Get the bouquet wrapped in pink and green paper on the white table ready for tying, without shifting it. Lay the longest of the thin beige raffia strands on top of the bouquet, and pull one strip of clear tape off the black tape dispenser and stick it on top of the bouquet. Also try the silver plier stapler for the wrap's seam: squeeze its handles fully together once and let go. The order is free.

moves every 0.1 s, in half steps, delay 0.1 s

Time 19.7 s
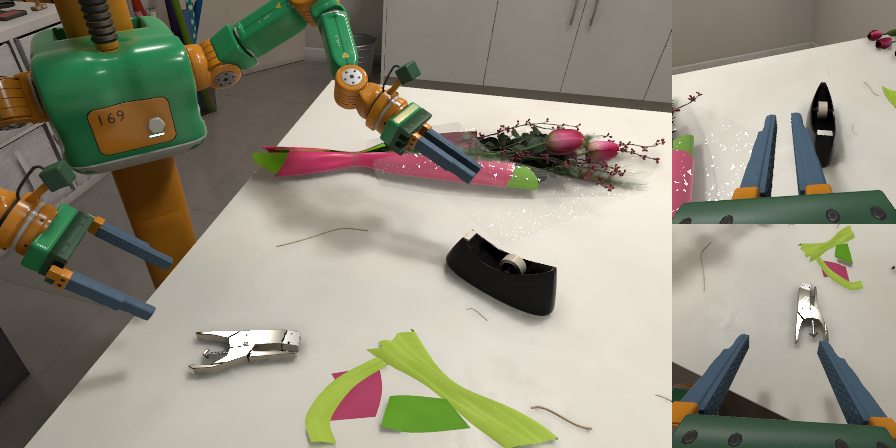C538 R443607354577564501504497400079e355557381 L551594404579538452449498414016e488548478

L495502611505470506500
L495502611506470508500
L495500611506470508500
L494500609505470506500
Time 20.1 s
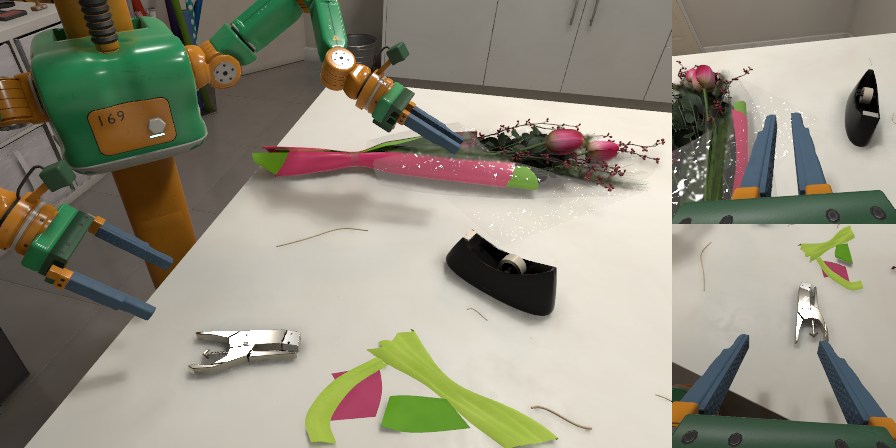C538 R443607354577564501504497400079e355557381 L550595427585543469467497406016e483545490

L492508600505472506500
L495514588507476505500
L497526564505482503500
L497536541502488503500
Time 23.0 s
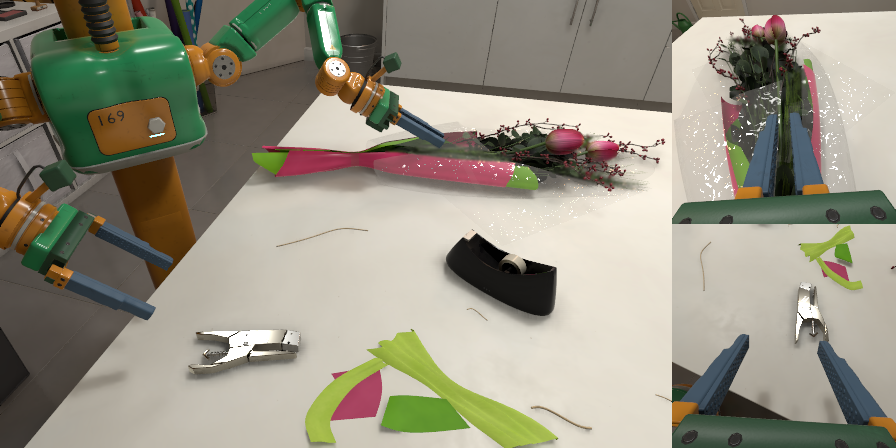C538 R443607354577564501504496400079e355557381 L550608450587549490488500401013e484549495

L497514502
L498512501
L498510501
L498506501
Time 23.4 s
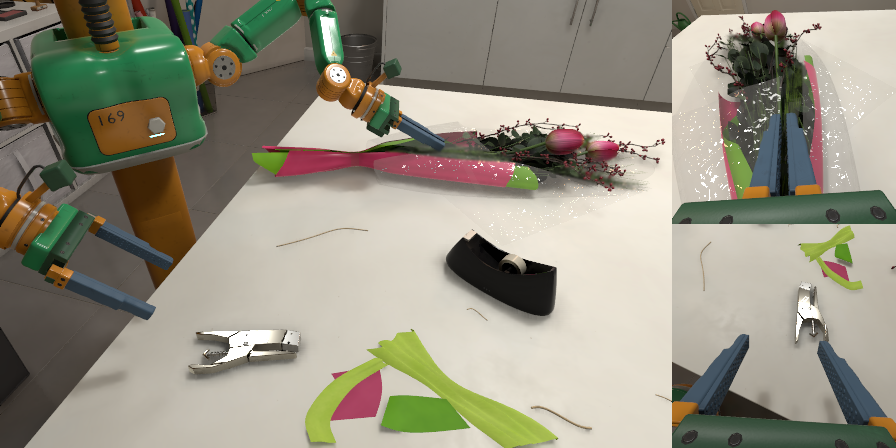C538 R443607354577564501504496400079e355557381 L550610450587548489488499401006e485551495

hold
hold
L498502501
hold
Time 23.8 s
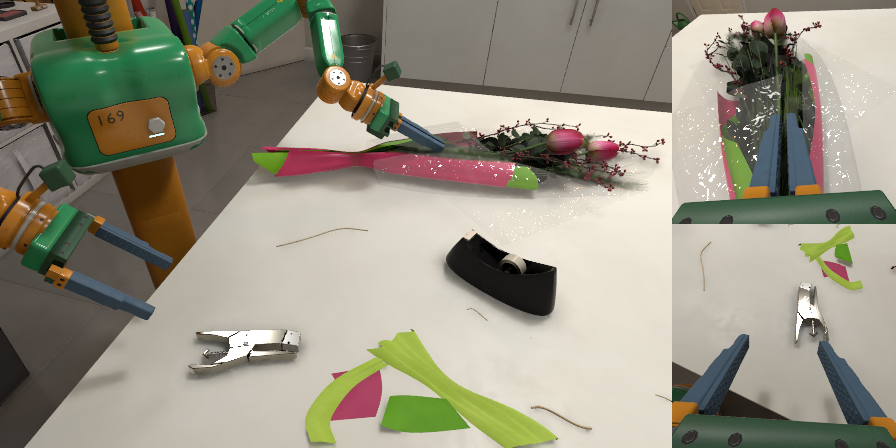C538 R442607354577564501504496400079e355557381 L550611450587548489488499401006e485552495

hold
L498500501
hold
L498498501
L498492501
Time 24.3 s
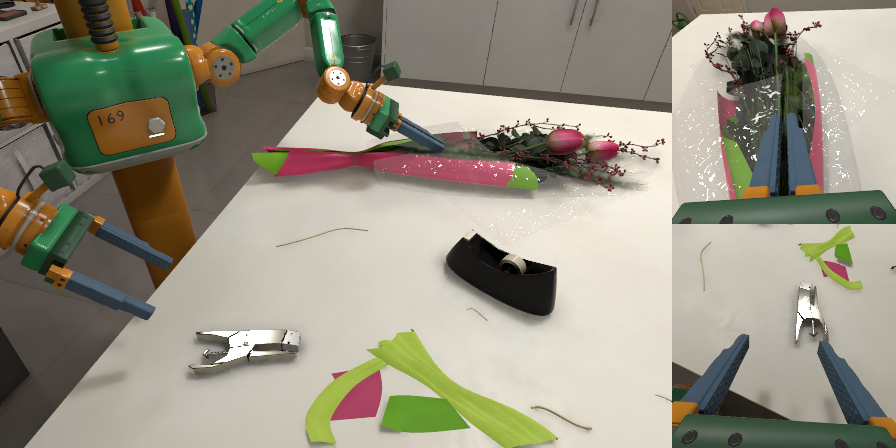C538 R443607354577564501504496400079e355557381 L550611450587548489488499401006e485551495

L497482500
L492470496500500503500
L484460490501496507507
L472456481498492514500
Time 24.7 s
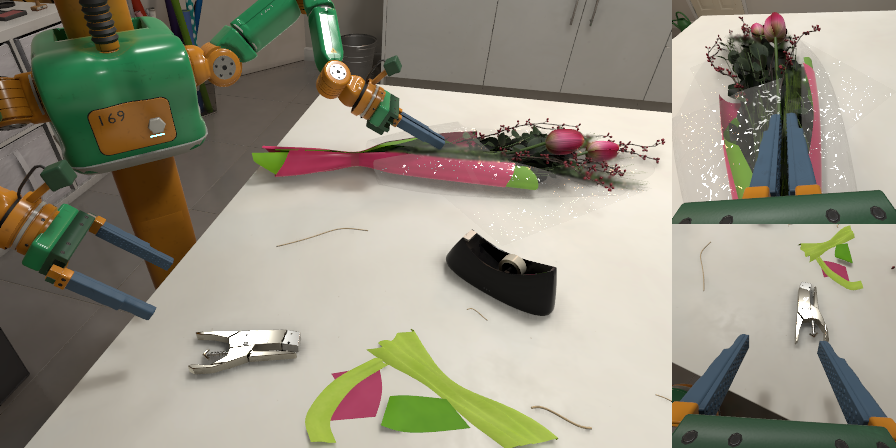C538 R443607354577564501504496400079e355557381 L549606449586550490489499401006e482547495

L462458471498490520511
L452468461494488525500e494480477
L444482458495486529500e505490471
L441496457495484532500e509496463
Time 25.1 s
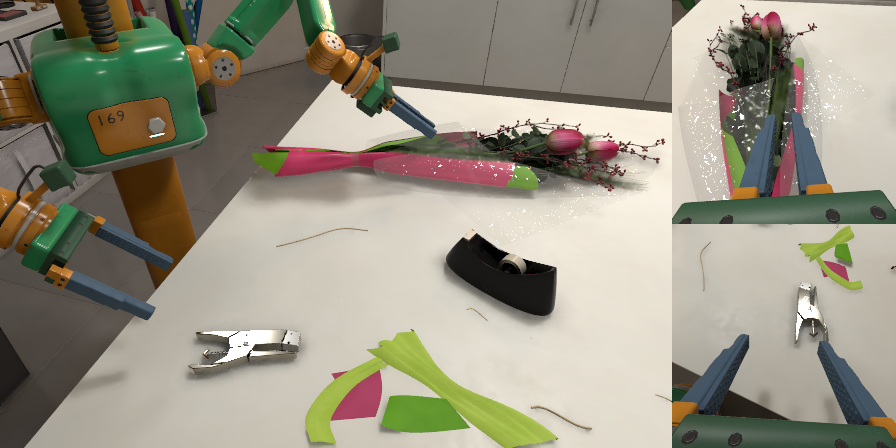C538 R443607354577564501504496400079e355557381 L542599444580560495496496400017e480542491

L441504457495484532504e513502459
L440506456493486531500e509500457
L440506456493486531500e510500454
L440506456493484531500e513508455
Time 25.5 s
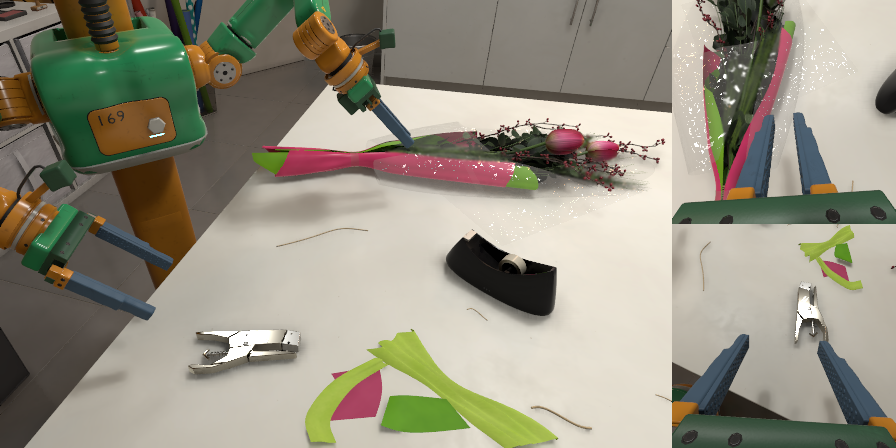C538 R443607354577564501504496400079e355557381 L528599432562579501511492401021e482541480

L438506457495484532504e511508456
L440506456493484533500e510512454
L440508456492486532500e511516456
L441514457493486531500e512522457
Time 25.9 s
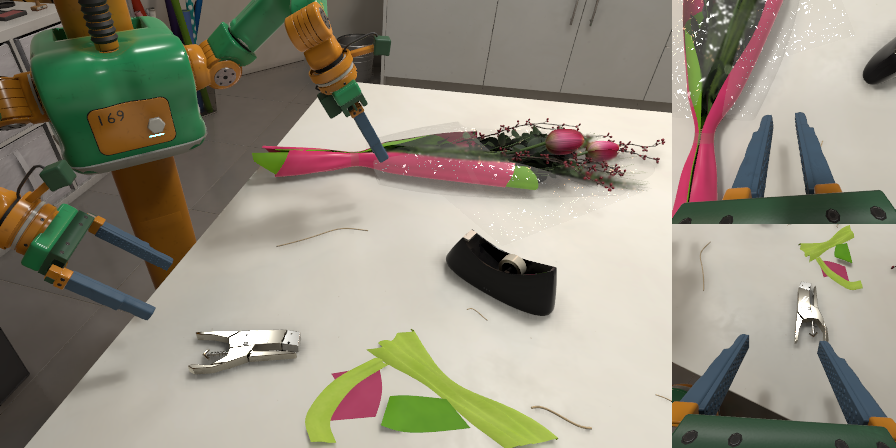C538 R443607354577564501504496400079e355557381 L515601422542591503524492403025e484543470

L444520460495484529500e509522457
L448530462494486528500e512526460
L450540463494486525500e511528466
L453550466494486525500
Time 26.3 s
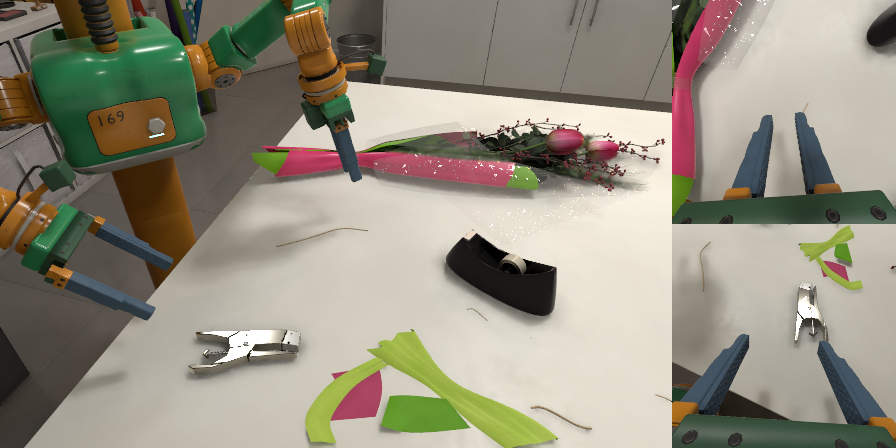C538 R442607354577564501504496400079e355557381 L503606413522598503535495407025e486548461

L454554467494488525500
L459548471494490522500
L467540478495490517500
L478528484496492511500
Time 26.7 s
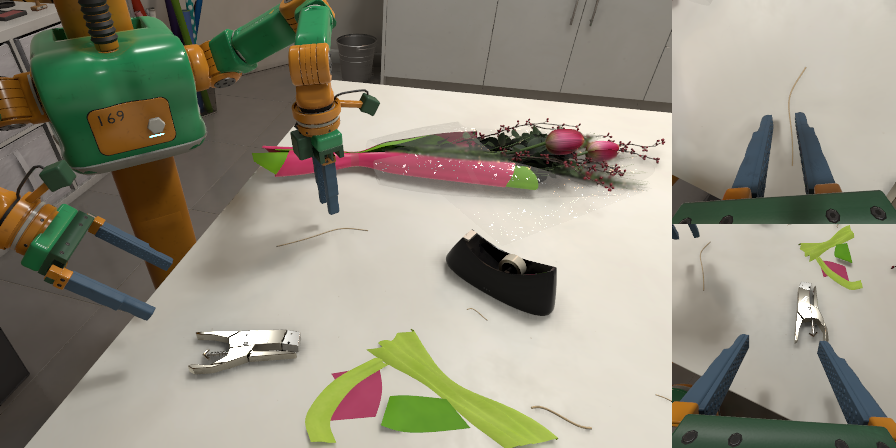C538 R443607354577564501504496400079e355557381 L494617406505600501543499410025e487552456

L487518490498496507500
L495508497498498504500
L497502500
hold
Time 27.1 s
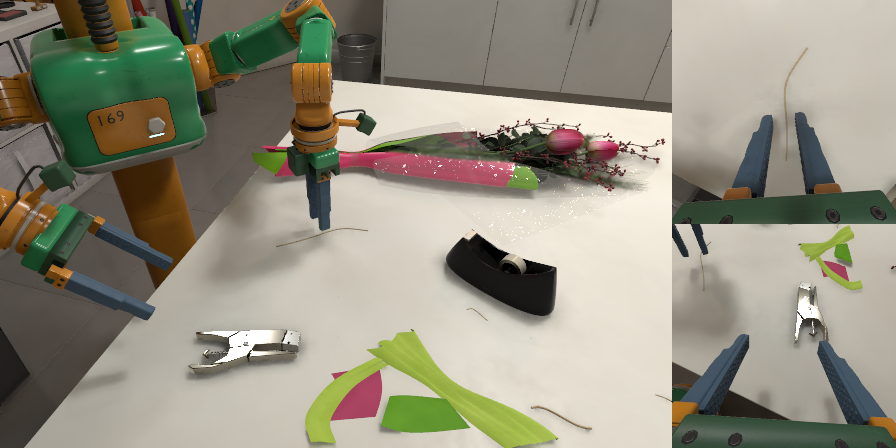C538 R442607354577564501504496400079e355557381 L492620404501600500546500411025e487554455

hold
L498504501
L498510501500500500496
L498518501
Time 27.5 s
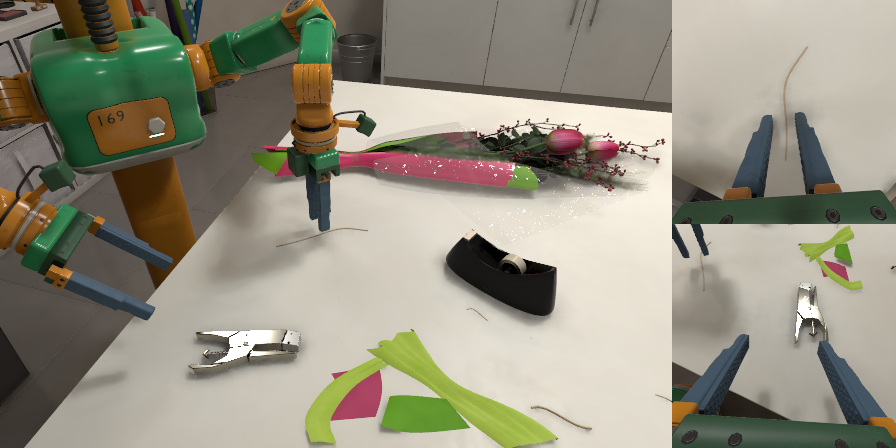C538 R442607354577564501504496400079e355557381 L491621404500600500546500411023e488554454

L500522500500500500496
L500522500
L498518501
L498512501
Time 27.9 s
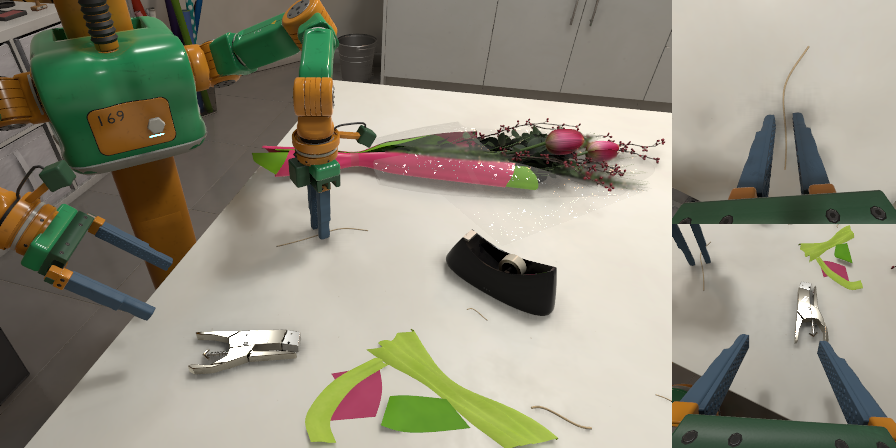C538 R443607354577564501504496400079e355557381 L492626403500600500546500411019e488556454

L498506501
hold
hold
L498502501500500500497
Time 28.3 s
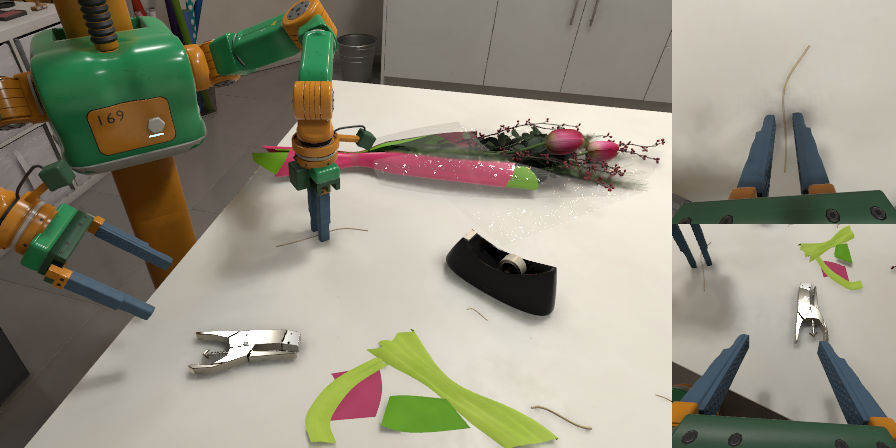C538 R442607354577564501504496400079e355557381 L492626403500600500546500411019e488556453

L498500501500500500493
L498500501500500500494
L498500501500500500496
L498500501500500500497
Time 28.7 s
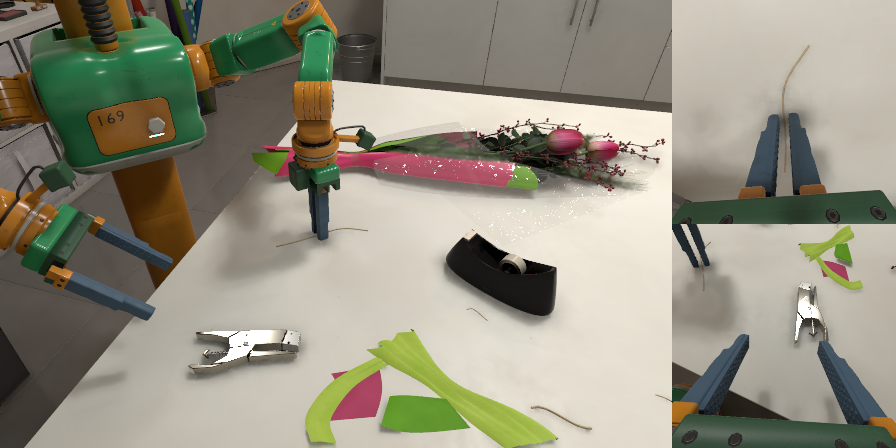C538 R443607354577564501504496400079e355557381 L492626403501600500546500411006e488556453

L500500503500500500497
hold
hold
L497494502
L497488502
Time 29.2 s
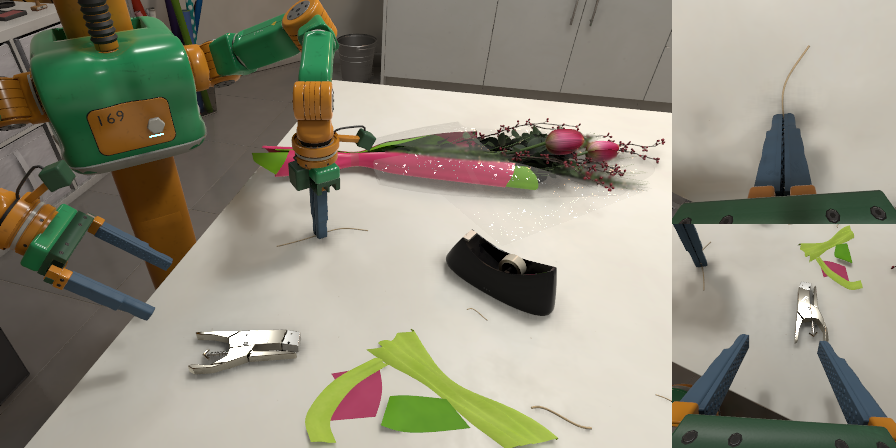C538 R442607354577564501504496400079e355557381 L492626403501600500546500411001e488556454

L498474504
L499462508500502497500
L501448514501504494500
L503434520501508492500
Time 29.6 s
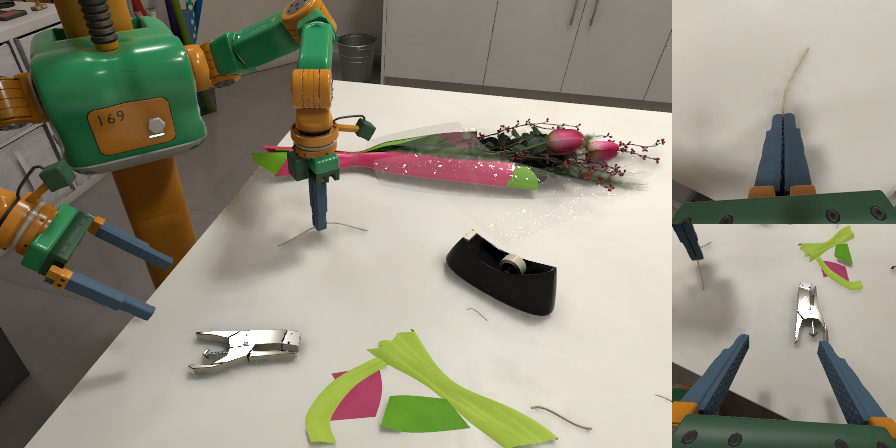C538 R443607354577564501504496400079e355557381 L492620404502600500545499411001e487552456

L507424528504510489500
L510420533506510485500
L509424531506510485500
L508434527504510486500
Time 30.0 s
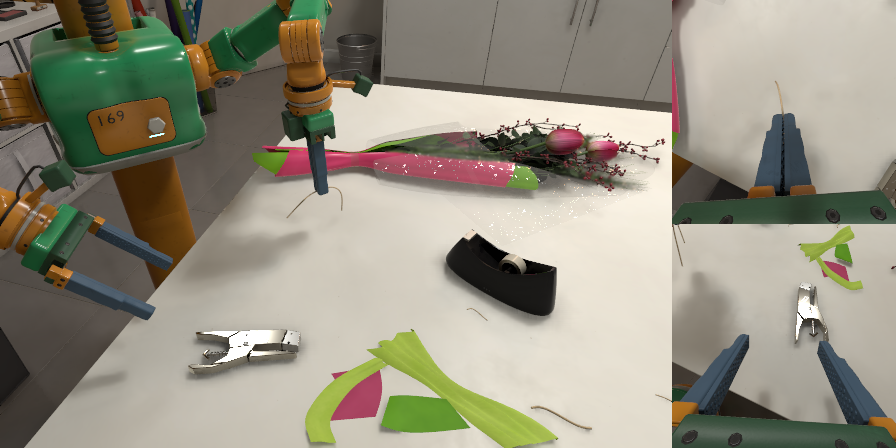C538 R442607354577564501504496400079e355557381 L493603410511599502539497408001e485546461

L506454521503508490500
L504472515503504495500
L501486507
L500496503502500499500
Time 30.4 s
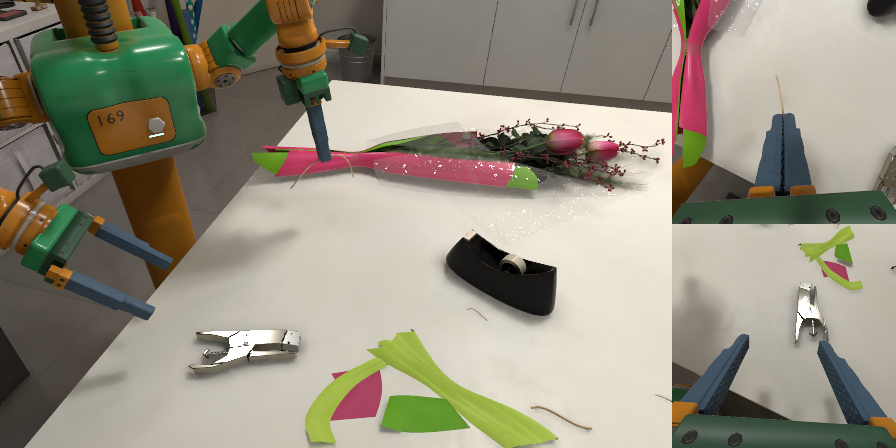C538 R442607354577564501504496400079e355557381 L495595414516599503534497406001e483543463

hold
hold
hold
hold
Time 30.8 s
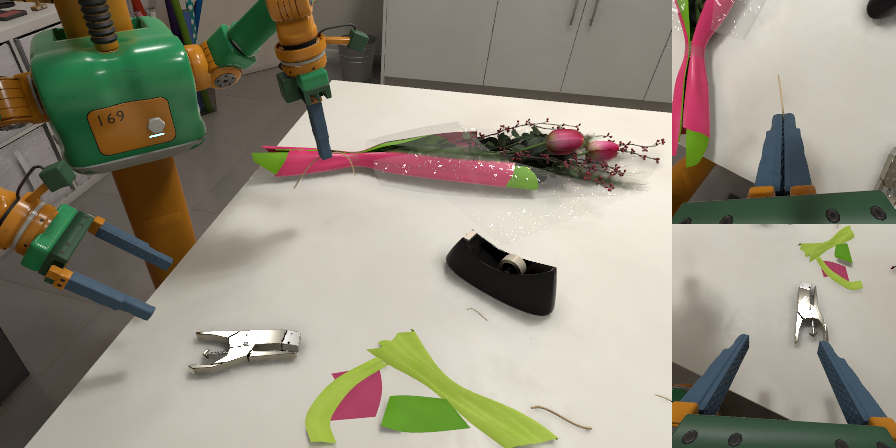C538 R443607354577564501504496400079e355557381 L495594414517599503534497406001e483543463

hold
hold
L498502501
hold
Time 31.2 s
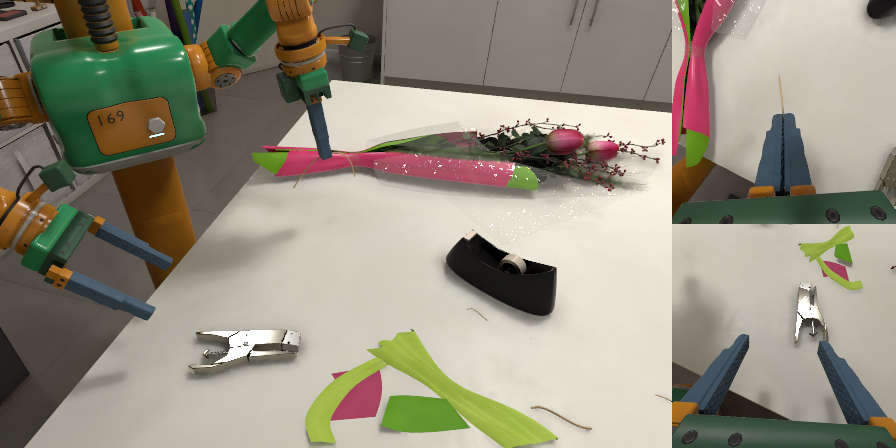C538 R442607354577564501504496400079e355557381 L495594414517598503534497406001e483543463

L498500501
hold
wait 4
L508498507500502497500
L520494512502504493500
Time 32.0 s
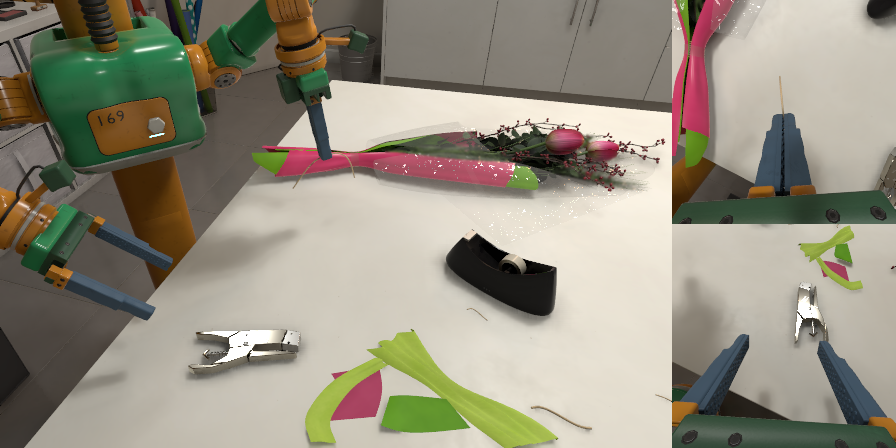C538 R442607354577564501504496400079e355557381 L495594414518598503534497406001e483543463

L539490523501508489500
L556488530503512485500
L571486538505514481500
L582482543506514478500
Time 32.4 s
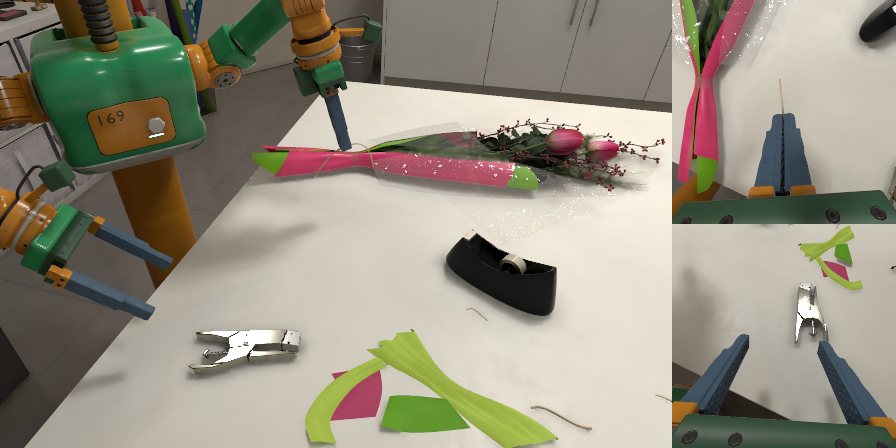C538 R442607354577564501504496400079e355557381 L507592420528596504526497403001e485544468

L586484545506514478500
L587488546506514478500
L588492548505512481500
L590494549503508485500
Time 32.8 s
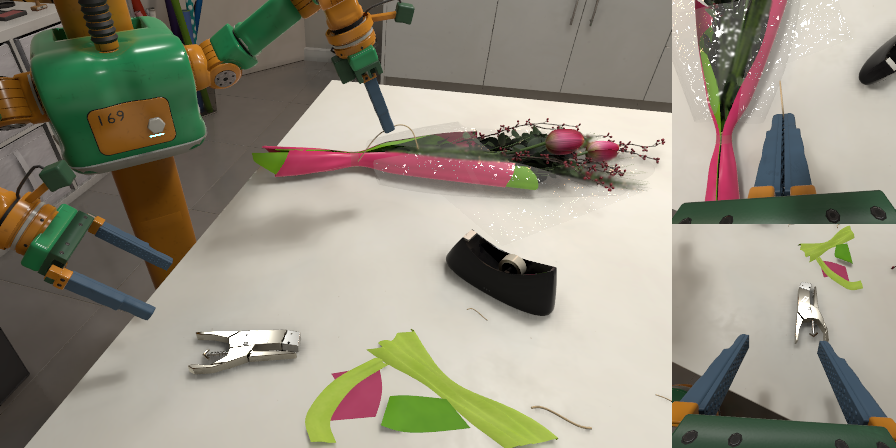C538 R443607354577564501504496400079e355557381 L526589430541591504515497401001e488547475

L590498549503506488500
L591500548504506486500
L591500548504506486500
L590500549503506488500
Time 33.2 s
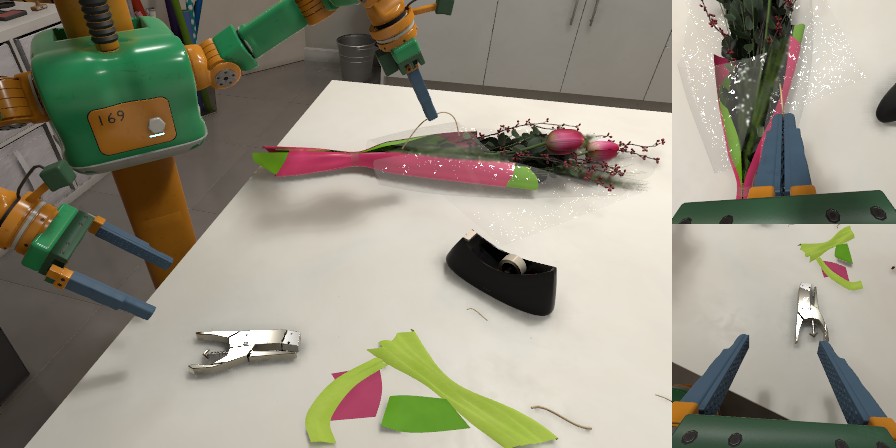C538 R443607354577564501504496400079e355557381 L545589440547588503510498401001e490551479

L583502547503506488500
L573508542503506488500
L556518530501504489500
L537526522501502492500
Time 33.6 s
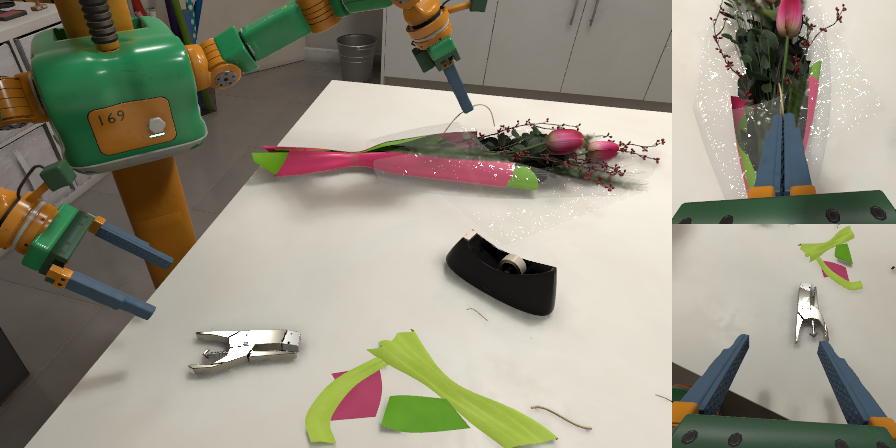C538 R443607354577564501504496400079e355557381 L561592449552585502506499400001e492555479

L519536511
L505542503
L498542501
L496538501
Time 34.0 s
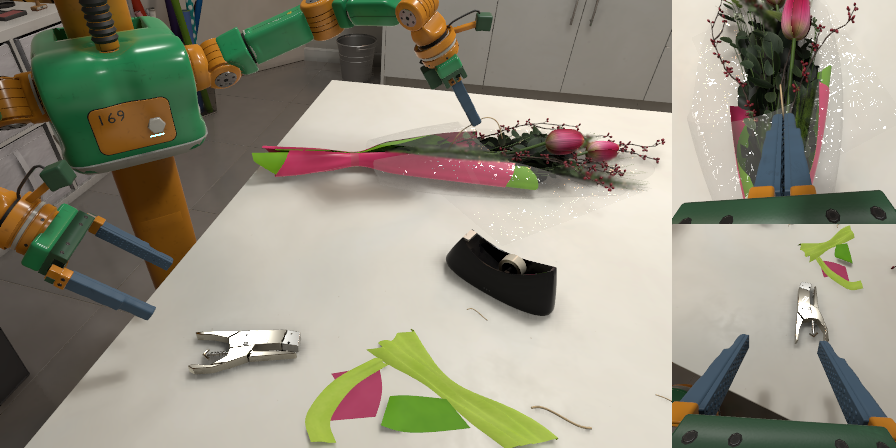C538 R443607354577564501504496400079e355557381 L564601450554584503506500400001e493559482

L496532501
L496524501
L497514502
L497508502
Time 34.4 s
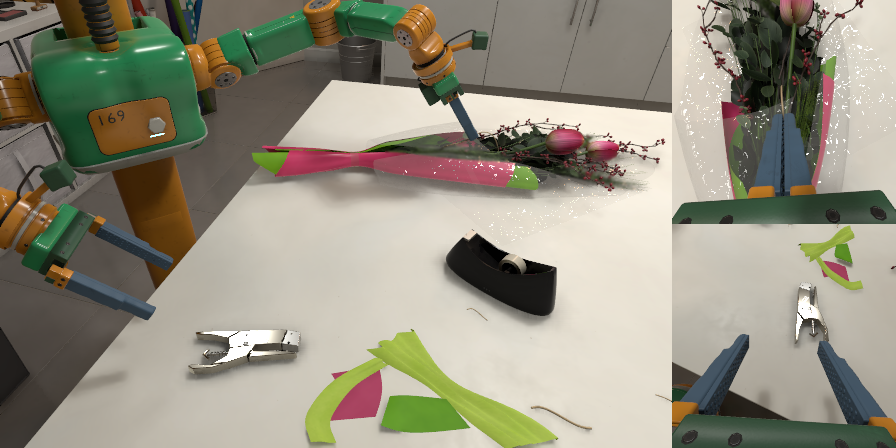C538 R443607354577564501504496400079e355557381 L564606450554584503506500400001e494562483

hold
hold
hold
hold
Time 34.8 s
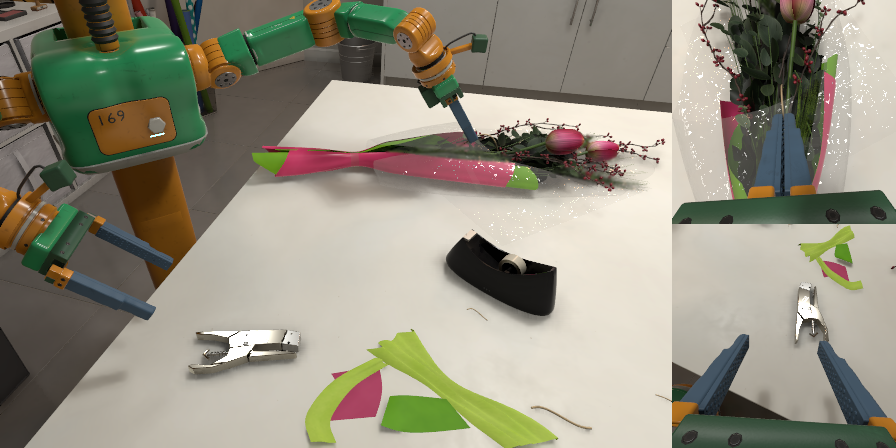C538 R443607354577564501504496400079e355557381 L564607450554584503506499400001e494562483

hold
L496498501
hold
L496498501
hold
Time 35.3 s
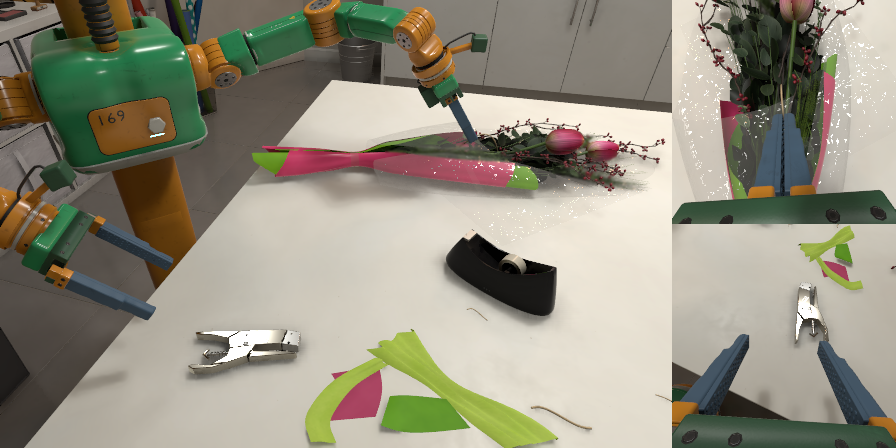C538 R443607354577564501504496400079e355557381 L563607450554584503506499400001e494562483

hold
hold
hold
hold
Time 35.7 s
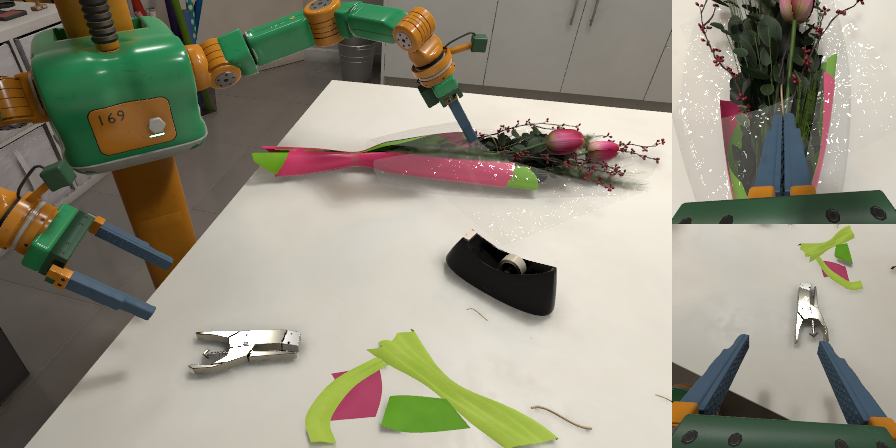C538 R443607354577564501504496400079e355557381 L563607450554584503506499400001e494562483

hold
L497498502500500500517
hold
hold
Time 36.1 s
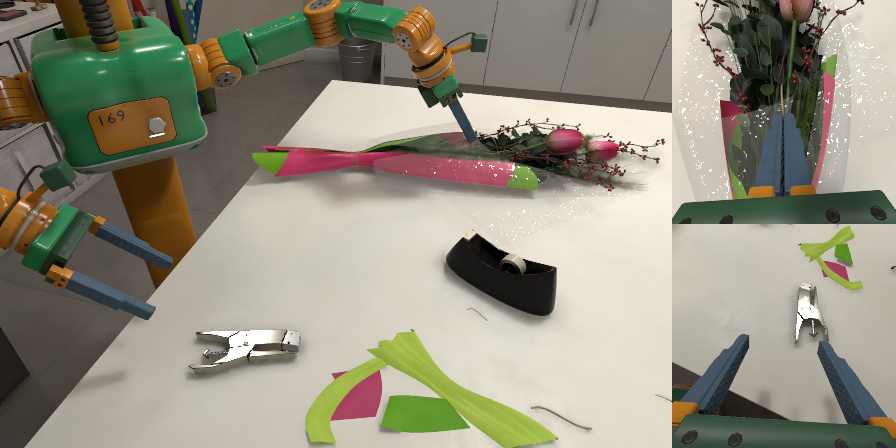C538 R443607354577564501504496400079e355557381 L563607450554584503506499400003e494562483

hold
L497496500
L496492501
L494484502
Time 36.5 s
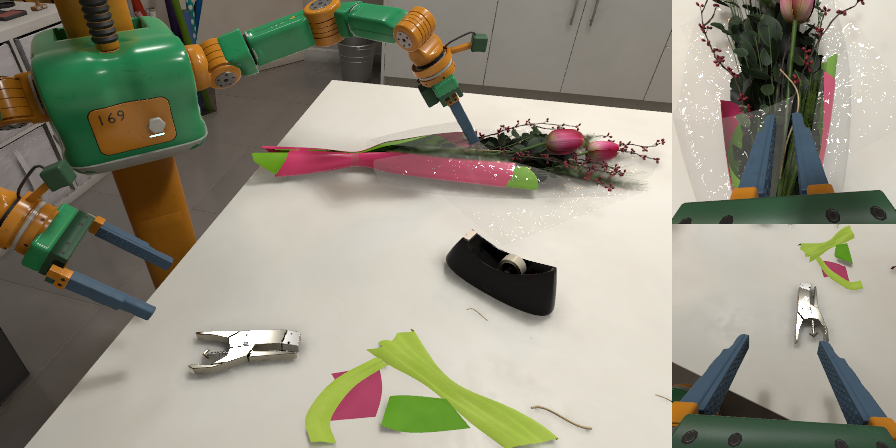C538 R443607354577564501504496400079e355557381 L563607450554584503506499400018e494562483

L494474502
L488462501500500500504
L481454505
L472448507502500499509
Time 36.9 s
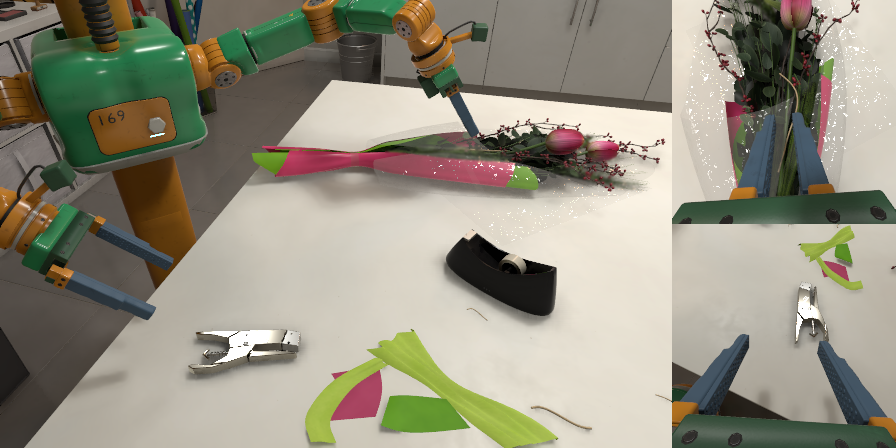C538 R443607354577564501504496400079e355557381 L562601450554584503506499400022e493560483

L461444508
L452442510500500500509
L446440512
L449442512501500502508
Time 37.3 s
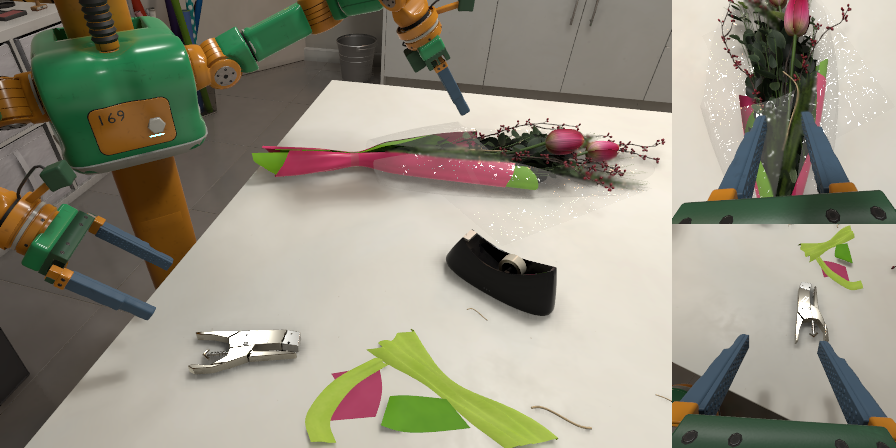C538 R443607354577564501504496400079e355557381 L553588452554584502505499400040e490556488

L453448511
L462460510e494490502
L474474505
L485488504
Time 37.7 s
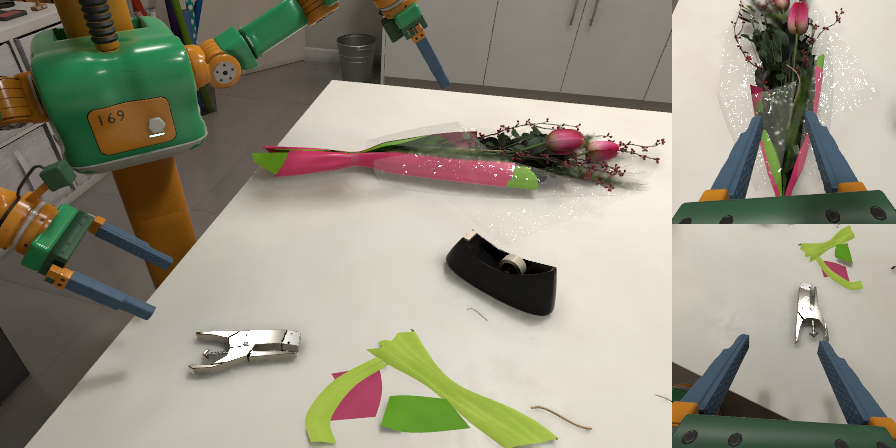C538 R443607354577564501504496400079e355557381 L545578454554584502505499400048e489554490

L492496503
hold
hold
hold
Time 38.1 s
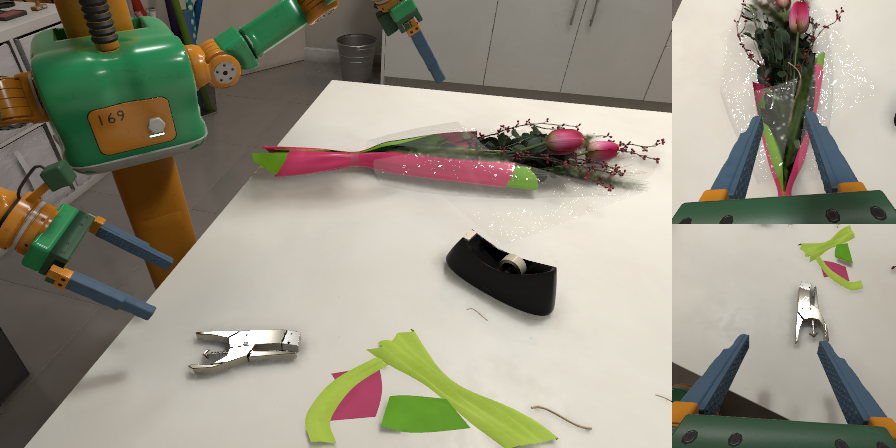C538 R443607354577564501504496400079e355557381 L544577454554584503506500400048e489553490

hold
hold
hold
hold
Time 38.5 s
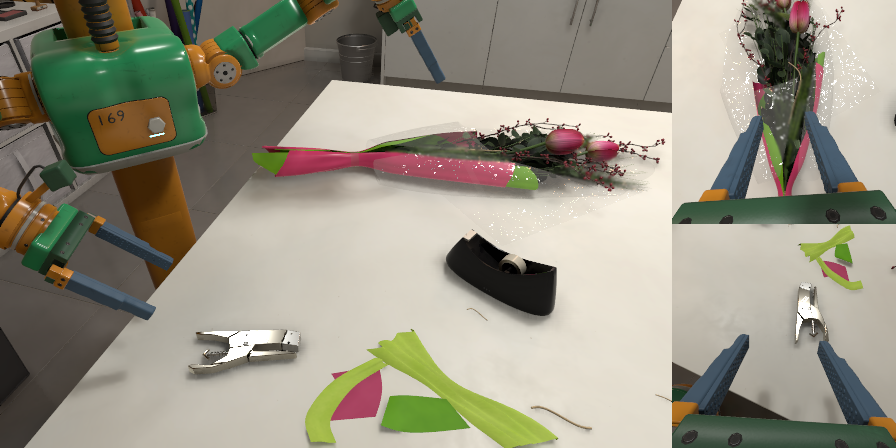C538 R443607354577564501504496400079e355557381 L544577454554584503506500400048e489553489

hold
hold
hold
hold
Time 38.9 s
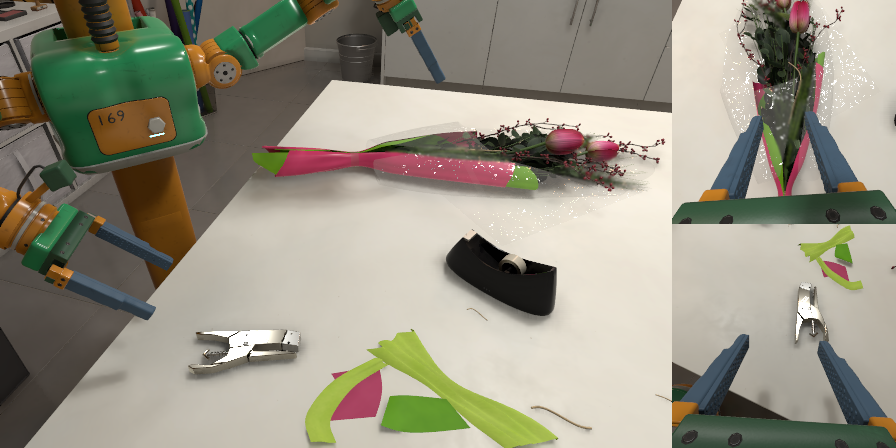C538 R443607354577564501504496400079e355557381 L544577454554584503506500400048e489553489

done
